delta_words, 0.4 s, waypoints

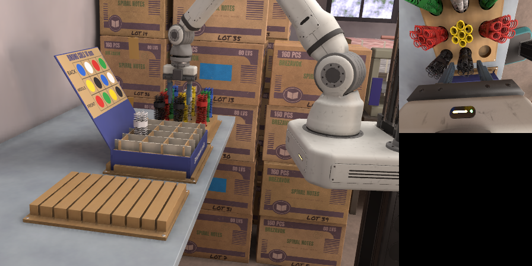R -57 320 1493, 0 100 0, 98 0 -18, 53. Base. Camera 447, 1 28 96, 100 -4 0

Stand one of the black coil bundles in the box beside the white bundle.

R down 10 near 1 tipaway 0 B500500500
